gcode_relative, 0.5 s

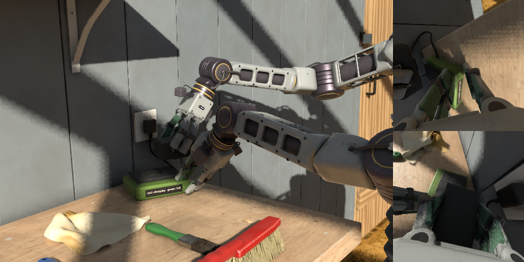R 696 -352 113, 53 20 -82, 34 -94 -1, 72. L 660 -246 39, 45 -46 -77, -54 54 -64, 30. Camera 721 890 417, -7 -97 -21, -100 7 -2

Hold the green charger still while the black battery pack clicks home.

T1 G91 G1 X57.9 Y51.4 Z-8.2 A0.2 B0.2 C0.6 S55.3
T2 G91 G1 X0.7 Y0.7 Z-0.6 A0.0 B0.0 C0.0 S28.9
